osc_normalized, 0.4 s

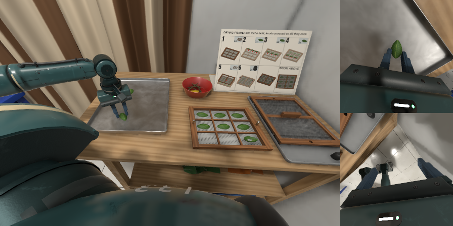R 418 -360 130, 0 0 -100, 0 -100 0, 110. L 324 429 20, -1 -1 -100, -85 53 0, 27. Base. Head 32 44. Camera 99 43 405, 61 38 -70, 53 -85 0

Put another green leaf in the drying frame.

[0.000, 0.000, 0.000, 0.000, 0.000, 0.000, -1.00, -0.022, -0.060, -0.036, -0.013, -0.008, -0.308, 0.28, 0.000, 0.000, 0.000, 0.000, 0.000]
